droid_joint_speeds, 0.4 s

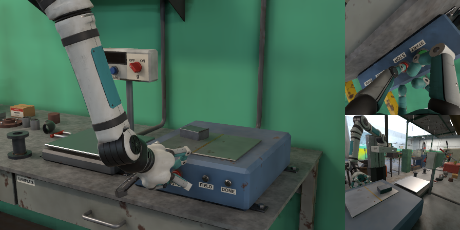R joints 63 70 93 106 52 -161, 497 -448 69, 85 0 -53, 53 0 85, 20, tips 0 0 146, 25 -9 108, 16 22 108, -16 22 108, -26 -8 108. Torso joints 877. Camera -364 -956 465, 84 49 -23, 51 -86 -1

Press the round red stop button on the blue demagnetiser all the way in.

[0.12, 0.00, -0.11, -0.51, 0.09, 0.57, 0.87, 0.000, 0.000, 0.000, 0.000, 0.000, 0.000, 0.000, 0.000, 0.000, 0.000, 0.000, 0.000, 0.000, 0.000, 0.000, 0.000]
